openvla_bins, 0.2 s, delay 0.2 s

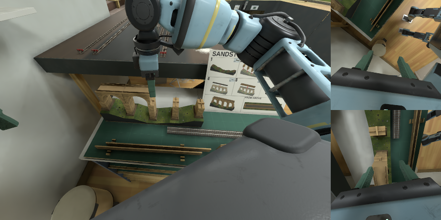R -47 -86 396, 0 64 77, 9 77 -63, 73. L -254 49 162, -1 65 76, 43 69 -58, 70. Base. Head -26 50. Camera 474, 0 -64 -77

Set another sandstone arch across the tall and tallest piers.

164 134 123 130 122 120 169 128 128 128 128 128 128 161 128 128 128 128 128
